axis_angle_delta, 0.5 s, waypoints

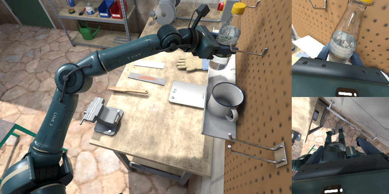R 283 -169 535, 0 0 -100, 0 -100 0, 110. L 749 240 505, 91 -29 -30, -30 -95 1, 58. Camera 326 -38 869, 22 53 -82, 87 -48 -8

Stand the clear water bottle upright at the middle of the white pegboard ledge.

right position: 0.0 -0.1 0.0
left position: 1.6 -1.6 -2.8; rotation: 0.04 -0.10 -0.99 0.4; gripper: 5.4
